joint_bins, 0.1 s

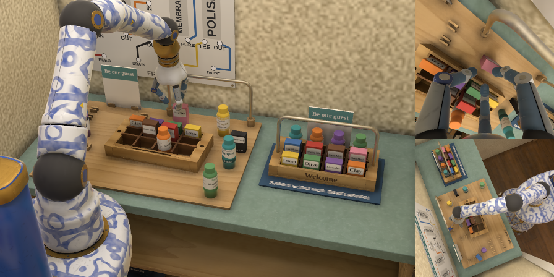R joints -10 41 -24 86 25 48 61, 627 -55 116, 19 2 -98, 10 -100 0, 33, tips 0 -25 146, 21 12 147, -21 13 146. Torso joints 536. Base. Camera -830 -599 1091, 78 24 -58, 27 -96 -3

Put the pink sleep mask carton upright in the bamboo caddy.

129 131 129 125 129 125 126 60 128 128 128 128 128 128 128 128 128 128 128 128 128
